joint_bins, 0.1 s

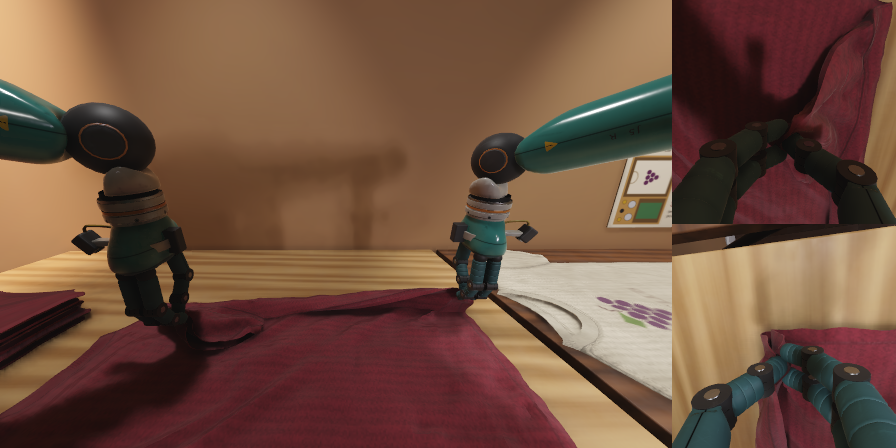R joints 85 54 -85 77 -93 68 44, 576 -241 69, 14 -1 -99, -99 2 -14, 0, tips 0 -6 146, 12 5 148, -12 5 147. L joints 78 65 -75 103 -101 73 57, 488 237 84, 14 -1 -99, 99 0 14, 0, tips 0 7 146, 12 -5 148, -12 -4 147. Torso joints 481. Base. Head 0 14. Camera 201 0 287, 97 0 -24, 0 -100 0

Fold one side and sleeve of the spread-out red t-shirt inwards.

127 134 127 142 120 123 138 0 128 128 128 128 128 128 128 128 128 125 133 127 140 120 125 137 0 128 128 128 128 128 128 128 128 128 128 128 128 128 128 128
